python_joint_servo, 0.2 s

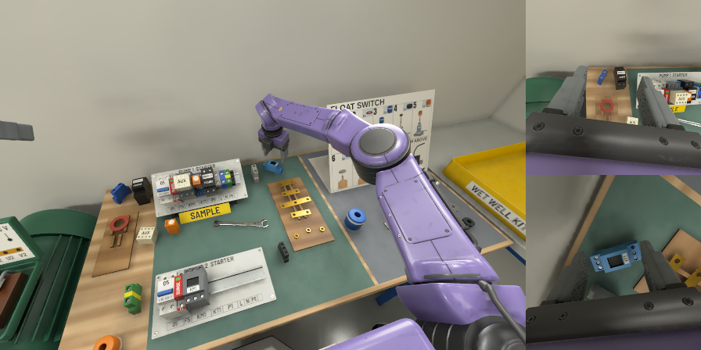R joints 103 17 56 48 83 88 50, 691 -232 72, 14 -16 -98, -76 -65 0, 66. L joints 138 77 74 109 68 82 0, 553 337 371, 75 -16 -64, -20 -98 0, 64. Torso joints 721. Base. Camera 128 -22 588, 67 -19 -72, -27 -96 0
right.servo_j([1.804, 0.300, 0.972, 0.842, 1.442, 1.536, 0.874])
right.gripper.move(0.066)
left.servo_j([2.409, 1.337, 1.295, 1.905, 1.195, 1.425, -0.002])
left.gripper.move(0.064)
torso.move(0.721)
base.move(0.000, 0.000, 0.000)

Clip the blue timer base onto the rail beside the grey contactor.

right.servo_j([1.803, 0.299, 0.972, 0.838, 1.443, 1.537, 0.870])
